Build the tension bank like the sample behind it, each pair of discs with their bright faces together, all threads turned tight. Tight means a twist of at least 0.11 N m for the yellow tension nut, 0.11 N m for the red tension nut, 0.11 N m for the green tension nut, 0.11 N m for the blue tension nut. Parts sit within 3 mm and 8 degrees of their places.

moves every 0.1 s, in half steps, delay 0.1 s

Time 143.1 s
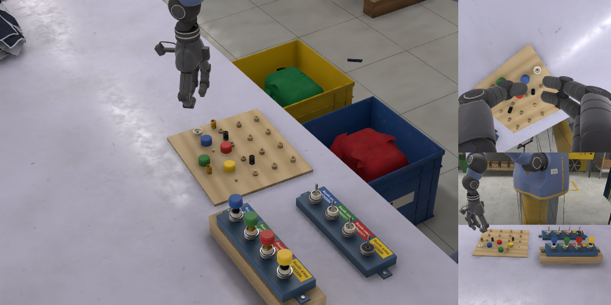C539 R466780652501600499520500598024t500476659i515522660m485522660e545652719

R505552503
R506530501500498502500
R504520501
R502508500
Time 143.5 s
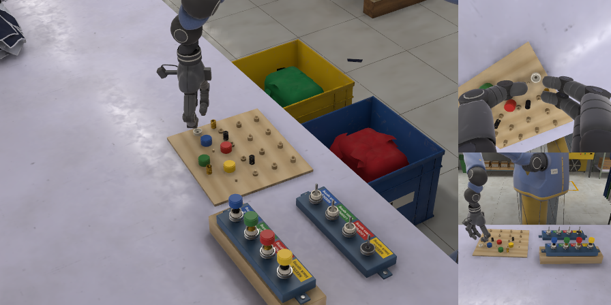C539 R467791653501600500515500599024t500476659i515522660m485522660e542656719

hold
hold
hold
hold
hold
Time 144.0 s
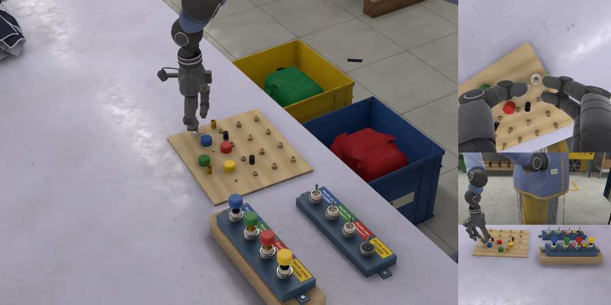C539 R467792652500600500515500599024t500476659i515522660m485522660e542656719

R504514503
R505532503
R505538503
R504532501
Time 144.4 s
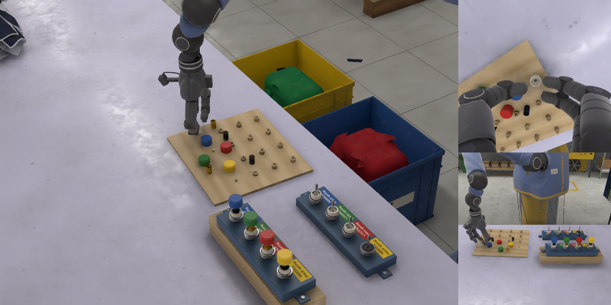C539 R467798653501600500515500599024t500476659i515522660m485522660e540659719

R504522501
R504514501
hold
R502500500
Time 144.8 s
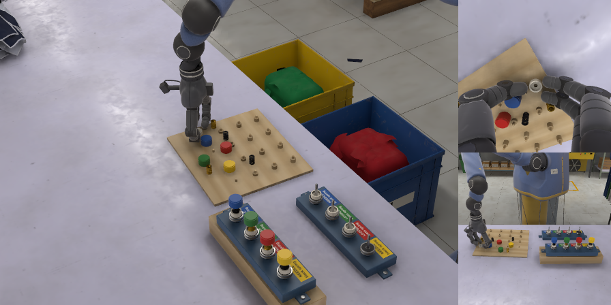C539 R467802653500600500515500599024t500476659i515522660m485522660e539661719

Rt500506500i500496501m500496500
Rt500507500m500495500
Ri500495500m500495500
Rt500504500i500495500m500495500
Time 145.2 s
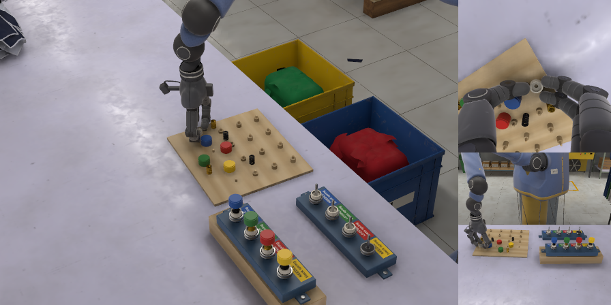C539 R467802653500600500515500599014t500482659i515519660m485518660e539661719

Rt500498500i500499500m500495500
Rm500495500
Rt500500499i500498499m500500499
Rt500502499m500501499
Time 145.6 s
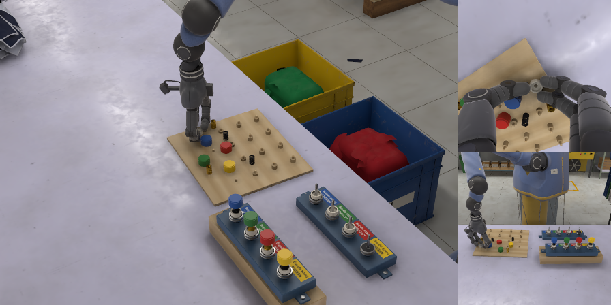C539 R467802653500600500515500599014t500480659i515518661m485514660e539661719

Rt500503499i500497499m500500499
Ri500498499
hold
hold
R504490503
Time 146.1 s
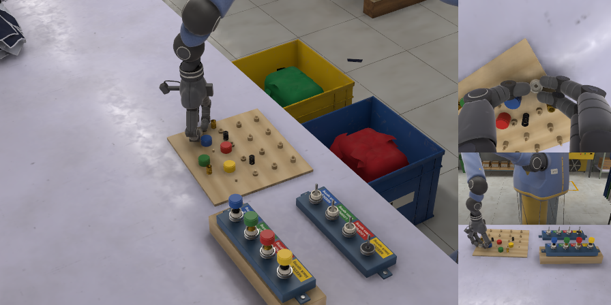C539 R467802653500600500515500599013t500482658i515518660m485515660e539661719

R504482503
R502468500
R502454500500502500500
R502430500500510500500
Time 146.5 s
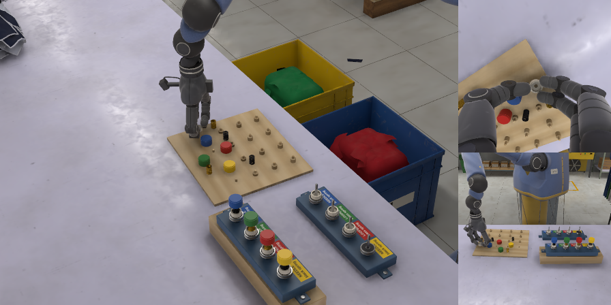C539 R467796653500600500515500599012t500482658i515518660m485515660e541658719

R504406499500518500500
R506382491500526500500
R507368483500530500500e524460494
R512368462500532500500
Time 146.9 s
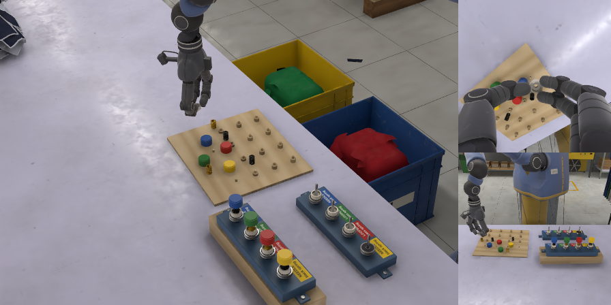C539 R467774651500600500532500595012t500482658i515518660m485515660e547648720

R520384439500532498500
R531428406502526498500
R540468381502522498500
R548494371500520498500
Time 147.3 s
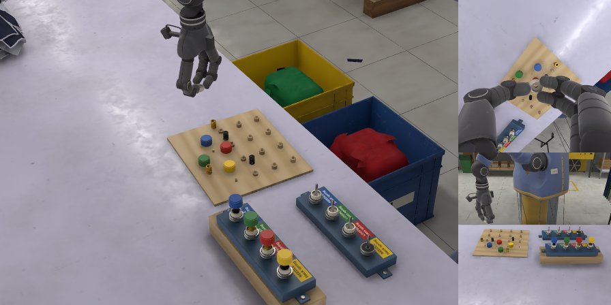C539 R473758632499600501550500587012t500482658i515518660m485515660e547643711

R554498372498520498500
R561496376498520500500
R567494379498520500500
R572496382498522500500
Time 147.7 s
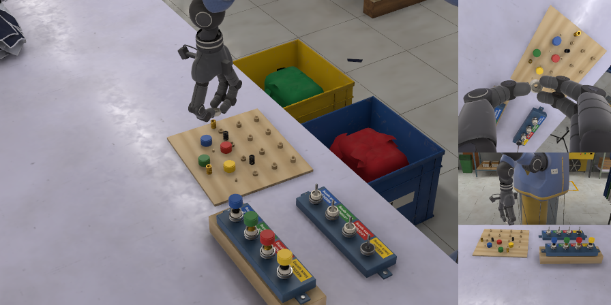C539 R487758603500600501564500577012t500482658i515518660m485515660e542644698

R576496383498524500500
R580498385498522500500
R585496388498522500500
R590496394498522500500
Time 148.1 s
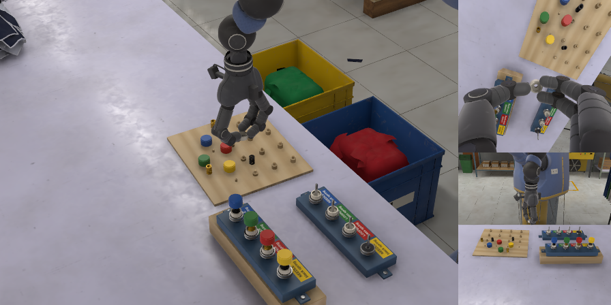C539 R504758579499600501575500566012t500482658i515518660m485515660e540642682

R597496399498520498500
R601496404498518498500
R604496406498518500500
R607494411498516500500
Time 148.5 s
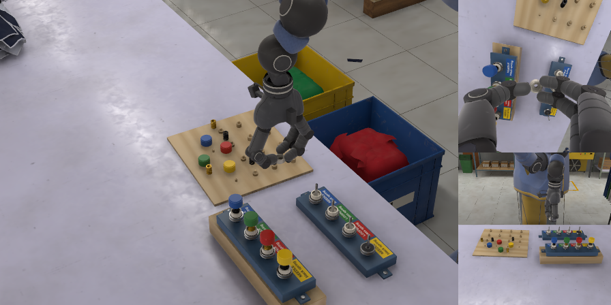C539 R522758561499600501583500556012t500482658i515518660m485515660e542638665

R614496417498512500500
R617496421496510497500
R619500426498506498500e499512433
R611516432498504498500e487530432
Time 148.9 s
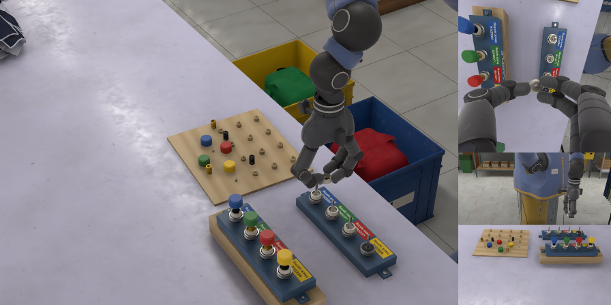C539 R546758544499600501587500550012t500482658i515518660m485515660e545636650

R599538442e487532430
R571562461e485536440
R543578478498498500500e464564456
R520572494e458570475
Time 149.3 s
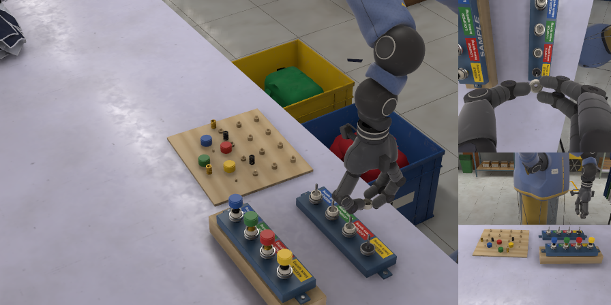C539 R561770534499600501587500549012t500482658i515518660m485515660e542643636

R506554501
R502534502
R504522501
R504512499
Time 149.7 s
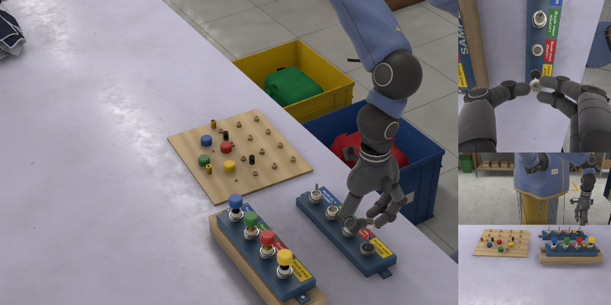C539 R562780534500600500587500550012t500482658i515518660m485515660e539650634

R504510501
R502508502
R502506502
R502502500
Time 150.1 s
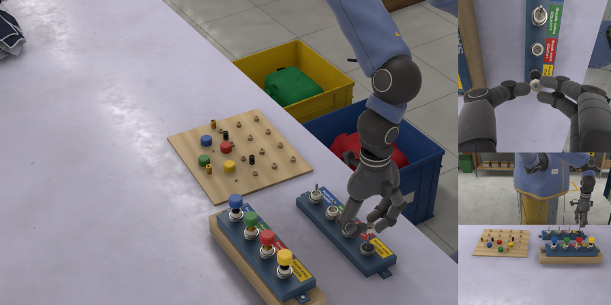C539 R562782534500600500587500550012t500482658i515518660m485515660e538651633

R504502501
hold
hold
hold
